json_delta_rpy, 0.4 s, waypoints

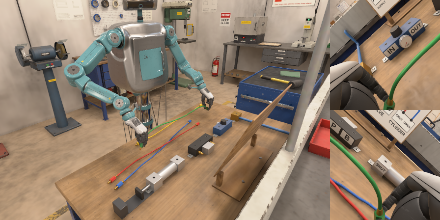R 442 -396 71, 2 2 -100, 100 -2 2, 4, tips 14 34 124, 16 59 126, 7 45 62. L 444 197 52, 2 -3 -100, -100 -3 -2, 4, tips 15 -33 124, 16 -60 126, 6 -45 62. Base. Camera 1094 -918 653, -62 66 -44, 74 68 -2

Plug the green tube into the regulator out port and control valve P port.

{"right": {"position": {"x": 22.5, "y": 60.2, "z": 15.0}, "rotation": {"roll": 27.1, "pitch": 0.7, "yaw": -5.0}, "grip": 0.00, "thumb": {"thumb_x": 1.1, "thumb_y": 10.7, "thumb_z": -3.1}, "index": {"index_x": 1.4, "index_y": -9.5, "index_z": -3.0}, "middle": {"middle_x": 0.0, "middle_y": 0.1, "middle_z": 0.8}}, "left": {"position": {"x": 18.0, "y": -19.6, "z": 21.3}, "rotation": {"roll": -28.3, "pitch": 0.4, "yaw": 4.8}, "grip": 0.00, "thumb": {"thumb_x": 0.6, "thumb_y": -7.7, "thumb_z": -2.1}, "index": {"index_x": 1.1, "index_y": 8.4, "index_z": -2.4}, "middle": {"middle_x": 0.0, "middle_y": -0.1, "middle_z": 0.0}}, "base": {"forward": -0.2, "left": -0.1, "turn_left": 0.0}}
